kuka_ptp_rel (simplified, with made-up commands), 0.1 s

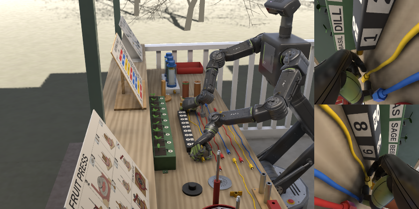R joints 75 -1 -120 64 44 -94 77, 530 -110 1, -10 -70 -71, 99 -16 1, 11, tips 16 29 106, 17 66 107, 6 43 74, -10 40 66, -21 39 59. L joints 48 49 -73 78 6 -73 44, 541 471 1, -10 71 -70, -99 -15 -1, 11, tips 16 -28 106, 18 -65 107, 7 -43 75, -10 -40 66, -22 -39 60. Torso joints 403. Base. Camera 815 1810 886, -4 -92 -40, -100 5 -2

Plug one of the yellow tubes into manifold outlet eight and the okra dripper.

R: PTP_REL {A1 -0.01, A2 -0.04, A3 0.00, A4 -0.08, A5 0.01, A6 0.02, A7 -0.04}
R: GRIP(4.3)
L: PTP_REL {A1 0.01, A2 -0.02, A3 0.01, A4 -0.07, A5 0.02, A6 0.05, A7 -0.03}
L: GRIP(4.6)
